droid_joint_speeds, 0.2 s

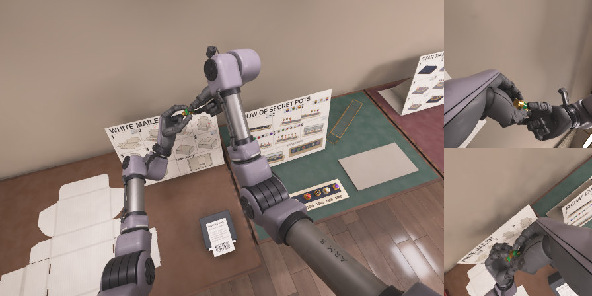R joints 50 -12 77 16 -107 87, 660 -59 382, -1 87 -49, 44 -44 -78, 11, tips 14 34 124, 22 61 125, 5 61 125, -12 43 56, -28 40 51. L joints 35 -6 51 126 -54 -27, 659 -35 367, 1 -90 43, -96 -13 -25, 14, tips 17 -33 124, 22 -63 126, 5 -61 125, -12 -43 56, -28 -40 51. Torso joints 581. Base. Head -17 60. Camera 224 -20 877, 48 -15 -87, -30 -96 0

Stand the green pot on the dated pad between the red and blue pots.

[0.06, 0.00, -0.09, 0.00, -0.04, 0.10, 1.00, 0.000, 0.000, 0.000, 0.000, 0.005, 0.001, 0.000, 0.005, 0.000, 0.000, 0.000, 0.000, 0.000, 0.000, 0.000, 0.09, 0.01, -0.21, 0.18, -0.12, -0.29, 1.00, 0.000, 0.000, 0.000, 0.000, 0.000, 0.000, 0.000, 0.000, 0.000, 0.000, 0.000, 0.000, 0.000, 0.000, 0.000, 0.000, 0.000, 0.000, 0.00, 0.00, 0.00]
